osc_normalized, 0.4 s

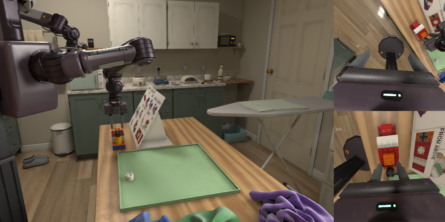R 393 -180 113, 0 0 -100, 71 -71 0, 40. L 371 67 369, 0 0 -100, 0 -100 0, 110. Base. Camera -440 -956 497, 84 48 -27, 49 -87 -1

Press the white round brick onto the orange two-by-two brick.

[-0.366, -0.416, 0.003, 0.003, -0.002, -0.072, 0.26, -0.004, -0.007, 0.002, 0.000, 0.000, 0.000, -1.00, 0.000, 0.000, 0.000]
